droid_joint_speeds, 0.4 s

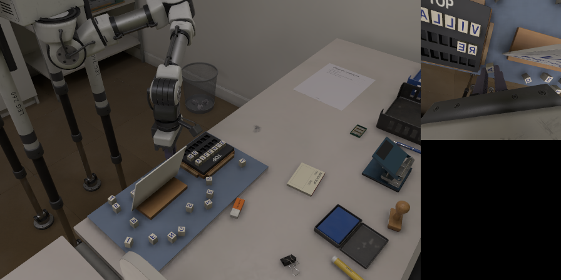R joints -59 105 98 123 -99 -75 -85, 644 -11 801, 0 0 -100, 39 -92 0, 15. Torso joints 542. Camera 1153 -535 1494, -44 62 -65, 81 58 1

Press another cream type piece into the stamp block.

[-0.10, -0.02, -0.19, -0.10, -0.10, -0.18, 1.44, 1.00, 0.002]
